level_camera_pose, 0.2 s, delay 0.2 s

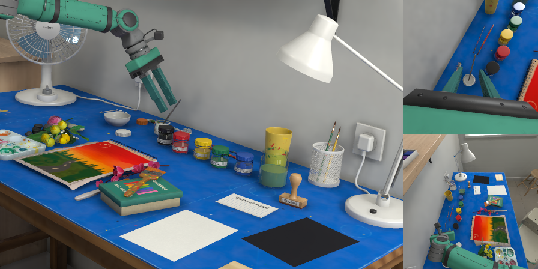R -66 500 1971, 53 85 -7, -41 18 -90, 50. Camera 602, 2 29 96, 100 -8 0
R484625743553585493459518410050

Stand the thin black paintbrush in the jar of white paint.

R471610741553585493459518410050
